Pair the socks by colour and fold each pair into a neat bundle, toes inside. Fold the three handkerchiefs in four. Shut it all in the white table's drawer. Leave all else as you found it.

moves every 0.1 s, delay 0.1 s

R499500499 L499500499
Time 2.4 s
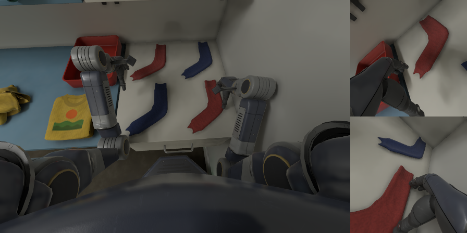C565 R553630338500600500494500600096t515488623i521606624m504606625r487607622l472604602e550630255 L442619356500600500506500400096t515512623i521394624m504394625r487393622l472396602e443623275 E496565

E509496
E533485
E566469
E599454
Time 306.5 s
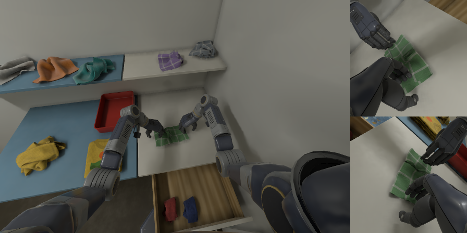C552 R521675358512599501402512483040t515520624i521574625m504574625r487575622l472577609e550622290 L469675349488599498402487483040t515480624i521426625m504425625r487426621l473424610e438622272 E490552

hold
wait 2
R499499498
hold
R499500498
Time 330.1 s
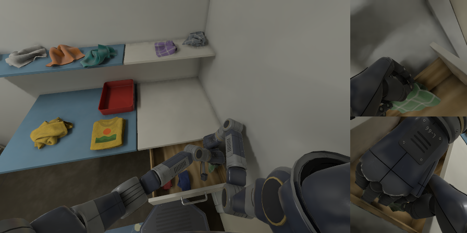C553 R554691332524596512405525483000t517537625i522551626m502547624r487547621l472549610e552634260 L558691310518598508402519493000t517453621i521441626m504445625r487450621l473449610e462626262 E490552

R493514499 L493514498500501501500
R491514499501500500500 L491513498
R488512498 L488513497
R485511498 L485511497
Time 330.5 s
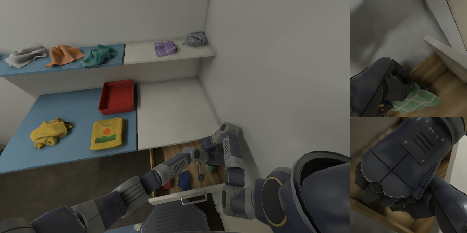C553 R552697332524596513405525483000t517537625i522551626m502547624r487547621l472549610e551634259 L556697310517598508402518494000t517453621i521441626m504445625r487450621l473449610e462626262 E490552

R484511498 L483511497
R483510498 L482511497
R483510498 L483510497
R483511498 L483510497
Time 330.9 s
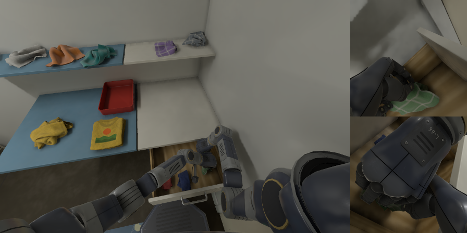C553 R545702331524596513405526483000t517537625i522551626m502547624r487547621l472549610e551635258 L549702310517598508402518494000t517453621i521441626m504445625r487450621l473449610e459628260 E490552

R484511497 L484511497
R485511498 L485512497
R486512498 L485512497
R486512498 L485512497
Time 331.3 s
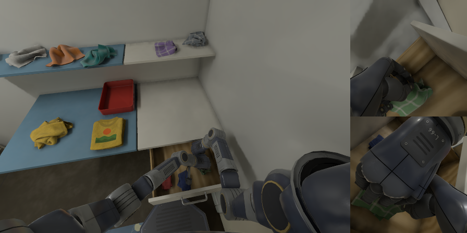C553 R539706330524596513405526483000t517537625i522551626m502547624r487547621l472549610e551635258 L543706309517598508402518494000t517453621i521441626m504445625r487450621l473449610e456630257 E490552

R485512498 L485512497
R485512498 L486512497
R486512498 L486512497
R486512498 L486512497
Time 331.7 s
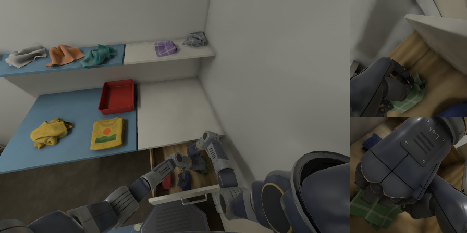C553 R532712330524596513405526483000t517537625i522551626m502547624r487547621l472549610e550635259 L536712308517598508402518494000t517453621i521441626m504445625r487450621l473449610e455631256 E490552

R487511498 L486512497
R488510498 L487511497
R490508498 L490508497
R493506499 L493506498
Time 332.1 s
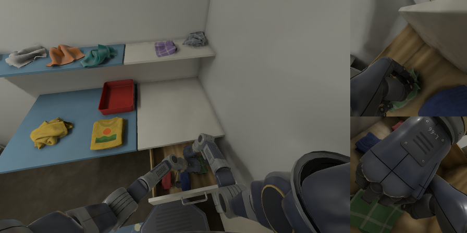C553 R526717329524596513405526483000t517537625i522551626m502547624r487547621l472549610e550634260 L531717308517598508402518494000t517453621i521441626m504445625r487450621l473449610e454631255 E490552

R496503499 L496503498
hold
hold
hold
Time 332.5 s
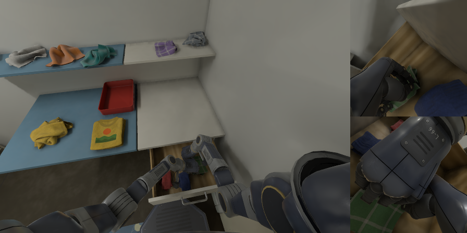C553 R525719329524596513405526483000t517537625i522551626m502547624r487547621l472549610e550634261 L529719307517598508402518494000t517453621i521441626m504445625r487450621l473449610e454631254 E490552

R502495500500500499500 L502495499
R504490500 L504490499
R506486500501500499500 L505485499500500499500
R508482500 L507482500
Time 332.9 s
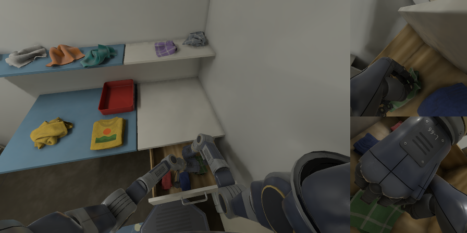C553 R526716329524596513405526483000t517537625i522551626m502547624r487547621l472549610e550634260 L530716307517598508402518494000t517453621i521441626m504445625r487450621l473449610e453631254 E490552

R510480501500500498500 L510481500500500498500
R512480501 L512480500
R513481501500500498500 L513480500500500498500
R514481501 L513481500
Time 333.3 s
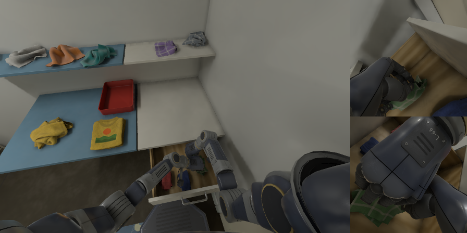C553 R530709329526596513405528484000t517537625i522551626m502547624r487547621l472549610e550635257 L534708308519598508402520494000t517453621i521441626m504445625r487450621l473449610e452632252 E490552

R515483502500500498500 L514483501
R515485502 L515485501500500498500
R516486502500500498500 L516486501500500497500
R517487502501500497500 L516488501
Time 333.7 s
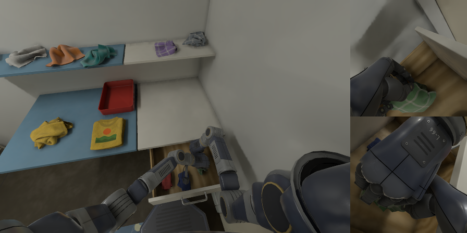C553 R538700331528595514406530484000t517537625i522551626m502547624r487547621l472549610e550635256 L542700309522597508403522494000t517453621i521441626m504445625r487450621l473449610e453631254 E490552

R518488502501499497500 L517488501501500498500
R519489502500500497500 L518489501501500497500
R520490503500500497500 L519490502500500497500
R521491503t504542476i496473486m502491496 L521491502500500497500
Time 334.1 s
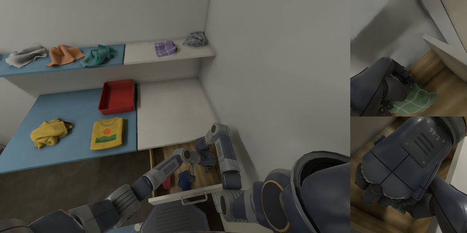C553 R546695332532594514407534484000t517539625i522552626m503545623r487547621l472549610e550635257 L550695310525596509403525495000t517453621i521441626m504445625r487450621l473449610e456630257 E490552

R520492503501500498500 L520492502
R519493503501500498500 L518494502500500498500
R516495502500500498500 L515495501
R512497501500500498500 L511497500
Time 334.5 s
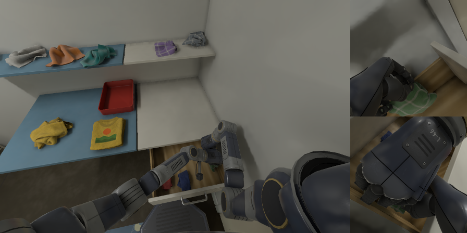C553 R555692333534593515408536484000t517538625i522552626m506546624r487547621l472549610e551635258 L559692312528596508404528495000t517453621i521441626m504445625r487450621l473449610e462627261 E490552

R506498500 L506498499501500499500
L501499499
hold
hold
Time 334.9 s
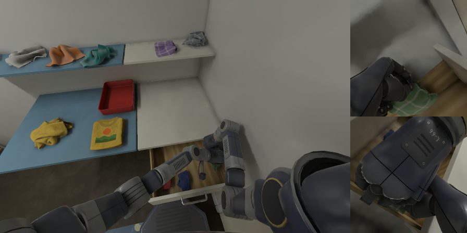C553 R557691333535592515409537484000t517538625i522552626m506546624r487547621l472549610e551634259 L562691312528595509404529495000t517453621i521441626m504445625r487450621l473449610e464626262 E490552

hold
hold
hold
hold
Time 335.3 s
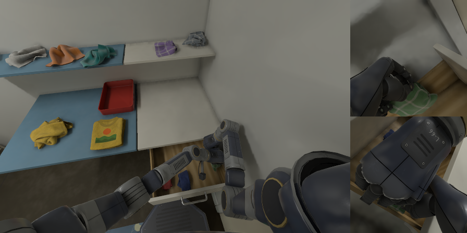C553 R557691333535592515409537484000t517538625i522552626m506546624r487547621l472549610e551634259 L562691312529595509404529495000t517453621i521441626m504445625r487450621l473449610e464626262 E490552

hold
hold
hold
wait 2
R499505500 L499504499
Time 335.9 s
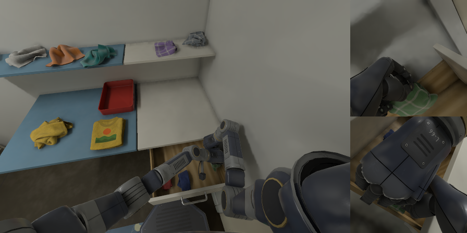C553 R557691333535592515409537484000t517538625i522552626m506546624r487547621l472549610e551635259 L562691312529595509404529495000t517453621i521441626m504445625r487450621l473449610e464626262 E490552

R499510500 L498509499
R499513499 L498513498
R498514499 L497514498
R495513498 L495512498
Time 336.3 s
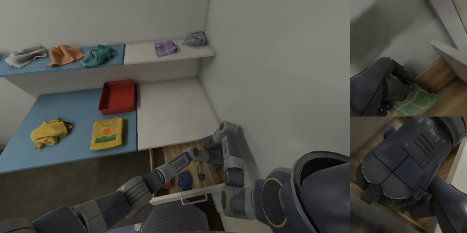C553 R557696333535592515409537484000t517538625i522552626m506546624r487547621l472549610e551634259 L561696312529595509404529495000t517453621i521441626m504445625r487450621l473449610e466625263 E490552

R492510498 L492510497
R487508497500500501500 L486508496500500501500
R482507497 L481506496
R480506497500500501500 L480506496500500501500
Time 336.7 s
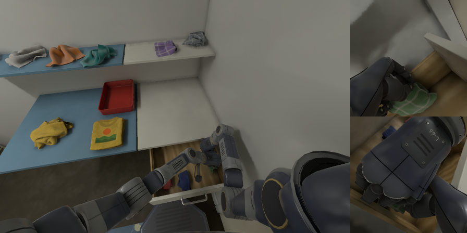C553 R553700333534593515408537484000t517538625i522552626m506546624r487547621l472549610e551635258 L557700311528596509404528495000t517453621i521441626m504445625r487450621l473449610e465626262 E490552

R481506496 L480507496
R482507496500500502500 L482507496500500501500
R483508497 L483507496500500502500
R484509498500499502500 L483508497500500502500
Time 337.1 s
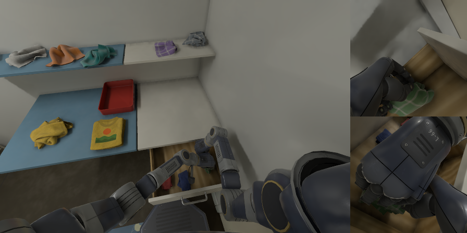C553 R545703332532593515408535484000t517538625i522552626m506546624r487547621l472549610e550635257 L549703310526596509404527495000t517453621i521441626m504445625r487450621l473449610e460629258 E490552

R483509498 L483509497500500502500
R483509498500500502500 L484509497500500502500
R484509498 L484509496
R485509497500500502500 L484510496500500502500
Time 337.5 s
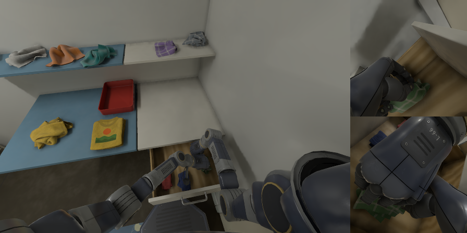C553 R539707331530594514407533483000t517538625i522552626m506546624r487547621l472549610e550635257 L543707309524597509403524495000t517453621i521441626m504445625r487450621l473449610e457630256 E490552

R485510498500500502500 L485510497
R486511498500500502500 L485511497499500502500
R486511498500500502500 L485512497499500502500
R486512498500500502500 L486513497500500502500
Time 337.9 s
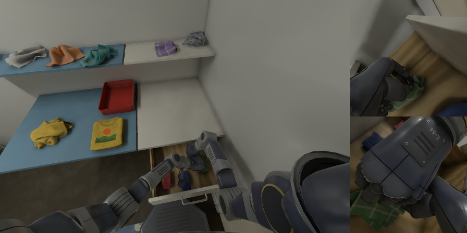C553 R532712330528595514406530483000t517538625i522552626m506546624r487547621l472549610e550635258 L536711308521597508402522494000t517453621i521441626m504445625r487450621l473449610e455631255 E490552

R487513497 L487513497
R488512498500500501500 L488512497500500502500
R489511498500500502500 L489511497
R491509499 L491509498
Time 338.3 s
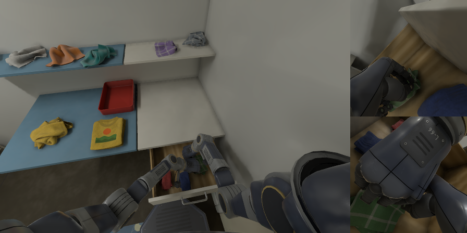C553 R526718329525596513405527483000t517538625i522552626m506546624r487547621l472549610e550634260 L530718308518598508402518495000t517453621i521441626m504445625r487450621l473449610e454631254 E490552

R494507499500500501500 L494507498500500501500
R496504499 L496504498
hold
L499500499
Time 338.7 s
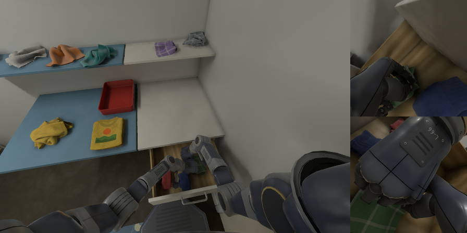C553 R524720329524596513405526484000t517538625i522552626m506546624r487547621l472549610e549634262 L528720307517598508402517495000t517453621i521441626m504445625r487450621l473449610e454631255 E490552

hold
Rt504542476i496473486l500501500 Lt504470482
R498500499t502531485i497482492m499497497r500504501l499505500 L502499499500499503500t502480489i499519492m500506497r500496501l499496500
R497500499t499508496i499500498m499511500r500508500l498514501 L504497499500498506500t499501499i500506497m500497499r500491500l499490500
R495500499500499501500t498491499i499512499m499514500r500519502l500518500 L504495499500498507500t498516503i500496499m500491500r500490500l500488500
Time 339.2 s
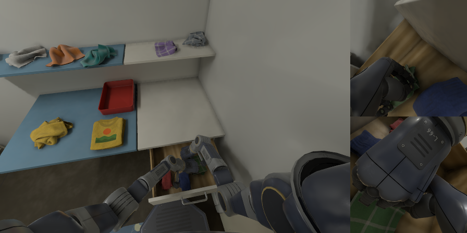C553 R523720329524596513405526484000t518538625i523552626m505546624r487548621l472550610e549634262 L528720307515599508401515494000t517453621i521441626m504445625r487450621l472448610e455631255 E490552

R494500498500499502500t497488500m499519502r500515501 L501493498500498506500t498519503i499494499m500490500r501492499l500490500
R493501498499500503500t498485501i498514499m499516502r500509500 L496490498500498504500t499518503i499491500m500492501r501492500l500493500e493501499
R492502497499501504500t499493501i499507500m500508501r500503499 L491488497500497503500t499507501i500496500m500497500l500495500
R491501497499500505500t500499500i500502500m500501500 L486487495t500501500
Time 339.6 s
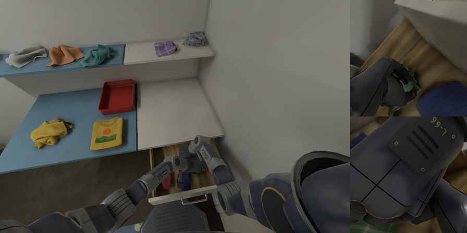C553 R520721329520597512404522483024t515527624i521566625m504567626r487565622l472568610e549634262 L528717307505600508401506490022t515472624i521435625m504435625r488437621l472435610e452631254 E490552

R490501496499500506500 L481487495500498500500m500501500
R489499497499500506500 L478485494500497500500
R490496496499500505500 L477483493
R492489496500500504500 L478479493500498501500
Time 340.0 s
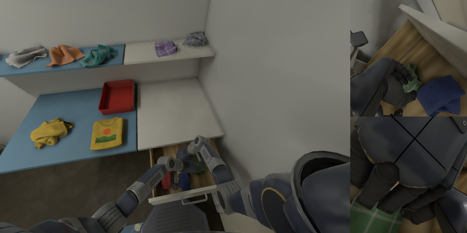C553 R516721328512599511402514483023t515528624i521566625m504566625r487566622l472568610e549634263 L520710305504600508401505486021t515471624i521435625m504435625r488435621l472432610e446634244 E490552

R495481496500500503500 L481474493499498502500
R500473496499500502500 L484471493499498502500
R504469496499500502500 L487470493499498502500
R506469498 L489471494499499503500
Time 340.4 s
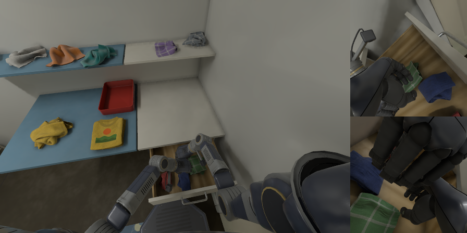C553 R515711326507599510402509483023t515528624i521566625m504566625r487566622l472568610e549635259 L512698302502600508401503483021t515471624i521435625m504436625r488435621l472432610e444635233 E490552

R506472498 L491473495500499503500
R504473499499501499500 L492476498500497501500
R501472499499502499500 L492479499499496500500
R500471499499502500500 L491480500498495500500
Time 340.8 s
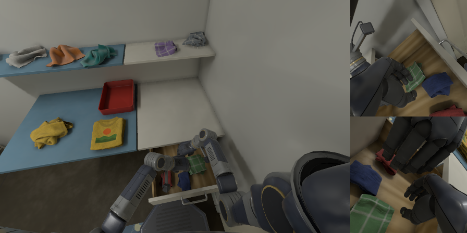C553 R517698326507599510402509484023t515528624i521566625m504566625r487566622l472568610e549635255 L508686301499600507402500480021t515471624i521435625m504436625r488435621l472432610e443635228 E490552

R500472499499502500500 L491481500498494500500
R500472499499503499500 L492481500499494500500
R500472499498503499500 L492480500499495500500
R500472499498502500500 L492480500499495499500
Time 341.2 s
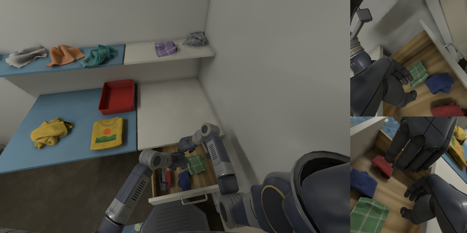C553 R518685326508599508401509487023t515528624i521566625m504566625r487566622l472568610e549635254 L504677301498600505404500471021t515471624i521435625m504436625r488435621l472432610e443635226 E490552

R500474499499502500500 L492482501499495499500
R500484499 L495489500499497500500
hold
hold
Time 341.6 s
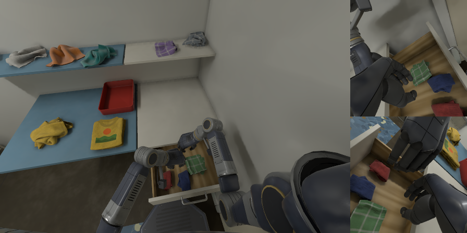C553 R518676325508599506401509490023t515528624i521566625m504566625r487566622l472568610e550635255 L502671301499600503406500466021t515471624i521435625m504436625r488435621l472432610e443635226 E490552

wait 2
L499501499
R499505499e501505501 L499505499e500506503
R499513499e501514501 L499513499e500514503
R500520499e500520501 L499521499e500520502
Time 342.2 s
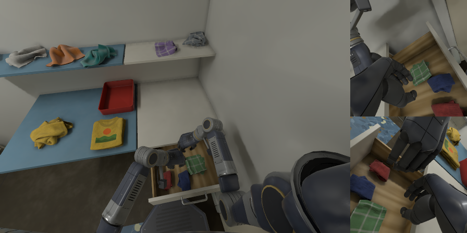C553 R518677325508599506401509489023t515528624i521566625m504566625r487566622l472568610e550636255 L502672301499600503406500466021t515471624i521435625m504436625r488435621l472432610e443636226 E490552

R500524500e500521500 L499525499e500521502
R499525499e500520500 L499525499e500520502
R499522499e500520500 L499522499e500520502
R499518499e500520501 L499518499e500520503
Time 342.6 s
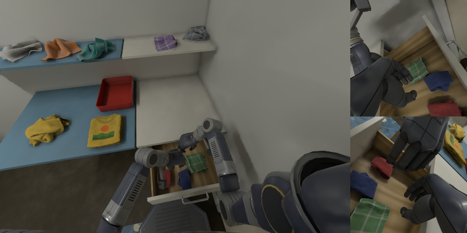C552 R518676332508599506401509489023t515528624i521566625m504566625r487566622l472568610e550633262 L502671308499600503406500466021t515471624i521435625m504436625r488435621l472432610e443633232 E490552

R499511499e500518502 L499511499e499518504
hold
hold
hold
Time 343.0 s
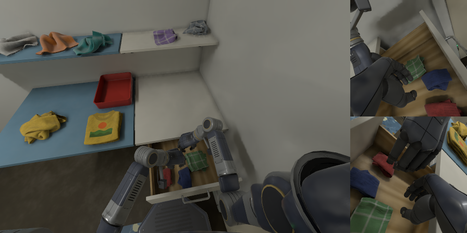C553 R517679324508599506401509489023t515528624i521566625m504566625r487566622l472568610e549638254 L501674300499600503406500465021t515471624i521435625m504436625r488435621l472432610e442638224 E490552

hold
hold
R502501499t500496500i500504500m500504500r500504500l500505500 L505501500t500506500i500494500m500493500r500494500l500494500
R505501500 L511502501501502500500
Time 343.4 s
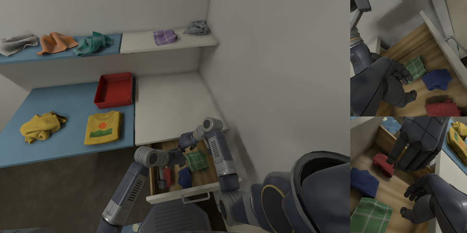C552 R519676327508599506401509489023t515528624i521566625m504566625r487566622l472568610e551636257 L503671303499600503406500465021t515471624i521435625m504435625r488435621l472432610e444636227 E490552

R508501500 L516503502501503500500
R509501501 L519504502501503500500
R510502501500500501500 L522505503501504500500
R511504501 L523506504501504500500
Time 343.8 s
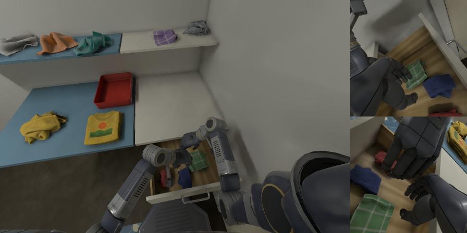C552 R523677328508600506401508489031t515524624i521570625m504570625r487570622l472573610e551636257 L511673304498600504405500470033t515477624i521429625m504429625r488429621l472427610e444636233 E490552

R511505501501500500500 L524507503501504500500
R510505500 L523508503501505500500
R510505500 L522509503501505499500
R510506501500500500500 L522509503501504499500
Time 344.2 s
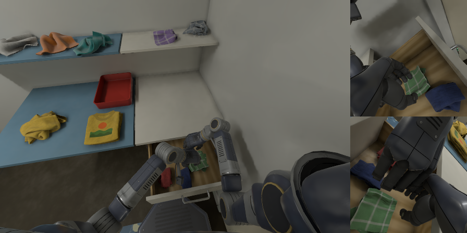C552 R527679329507600507401508489031t515524624i521570625m504570625r487570622l472573610e551636257 L521675306498600505403499476033t515477624i521429625m504429625r488429621l472427610e444635243 E490552

R510507502 L522509502501504500500
R510507501500500501500 L521510503501504500500
R510507501501500501500 L521511503501504500500
R509508501502500501500 L520511502502504500500
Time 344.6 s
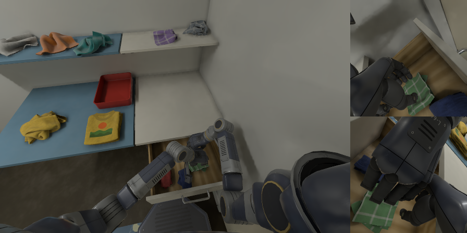C552 R532681329506600507401507489031t515524624i521570625m504570625r487570622l472573610e551636257 L531680308498600506402500482033t515477624i521429625m504429625r488429621l472427610e447633251 E490552

R509511501502501502500 L520512502502504501500
R509513502502501503500 L521514503502504502500
R509515503503500503500 L520516503502503502500
R508517505504501503500 L518518502503503502500
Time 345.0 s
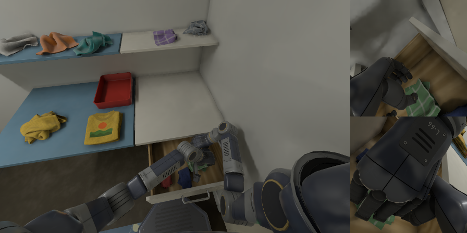C552 R537687331502599510401503490031t515524624i521570625m504570625r487570622l472573610e551636257 L542686310496599509401497489033t515477624i521429625m504429625r488429621l472427610e452630260 E490552

R506518505503501503500 L515518502503503502500
R504518506503500503500 L512519504503503502500
R502520508503500503500 L509521507502503501500
R501521509503500503500 L507522510502503501500
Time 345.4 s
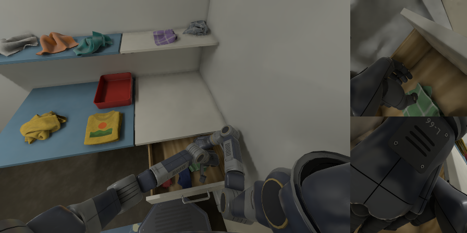C552 R539694334498599514400499491031t515524624i521570625m504570625r487570622l472573610e551635259 L548693312493599513400494493033t515477624i521429625m504429625r488429621l472427610e459627266 E490552

R500520507 L503520509
R499519504501500501500 L499517507502501500500
R499515502 L498514504
R499512500501500500500 L498510502
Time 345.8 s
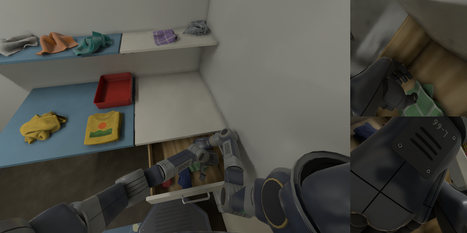C552 R539703337495598517401496490031t515524624i521570625m504570625r487570622l472573610e552635263 L550703316492599515400493496033t515477624i521429625m504429625r488429621l472427610e466623270 E490552

R499507500 L499505501
hold
hold
hold
L498500498
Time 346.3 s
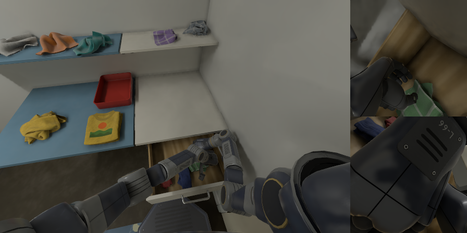C552 R539706337495598518401496490031t515524624i521570625m504570625r487570622l472573610e553635264 L550705317492598516400493496033t515477624i521429625m504429625r488429621l472427610e468622271 E490552

hold
L498500498
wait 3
L499503497
L499507496
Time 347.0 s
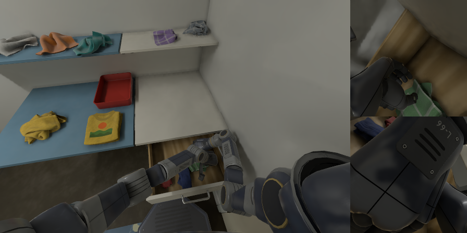C552 R539706337495598518401496490031t515524624i521570625m504570625r487570622l472573610e553635264 L549706317492598516400493496033t515477624i521429625m504429625r488429621l472427610e468622270 E490552

L499507497
L499505497
L497502498
L495500498
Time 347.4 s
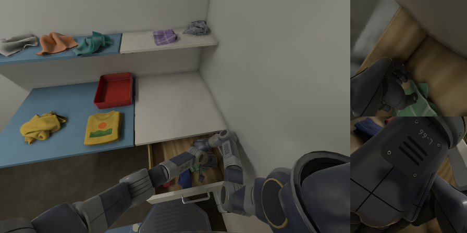C552 R539706337495598518401496490031t515524624i521570625m504570625r487570622l472573610e553635264 L549709316492598516400493496033t515477624i521429625m504429625r488429621l472427610e469622270 E490552

L493500498
L493500497
L494500497
L495499498
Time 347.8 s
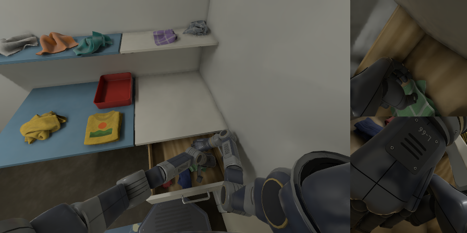C552 R539706337495598518401496490031t515524624i521570625m504570625r487570622l472573610e553635264 L547709315492598516400493496033t515477624i521429625m504429625r488429621l472427610e467623269 E490552

hold
hold
hold
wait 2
L499499500
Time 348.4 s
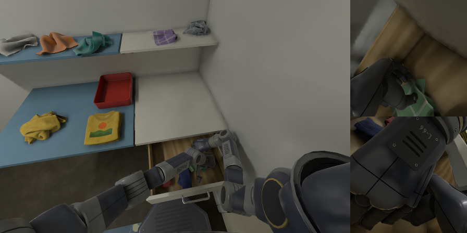C552 R539706337495598518401496490031t515524624i521570625m504570625r487570622l472573610e553635264 L546709315492598516400493496033t515477624i521429625m504429625r488429621l472427610e466624269 E490552

hold
hold
L499499498
hold
hold
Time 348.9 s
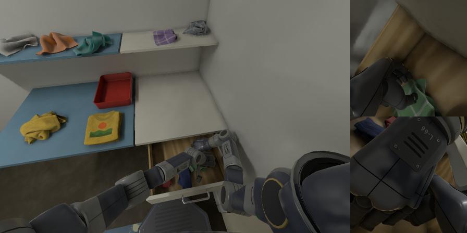C552 R539706337495598518401496490031t515524624i521570625m504570625r487570622l472573610e553635264 L547709316492598516400493496033t515477624i521429625m504429625r488429621l472427610e466624269 E490552

L501500499t500496500i500503500m500504500r500504500l500504500
L503499499t500495500i500504500m500505500
L504498499r500505500l501505500
L504499499t500496500i500504500m500505500r500505500l501506500
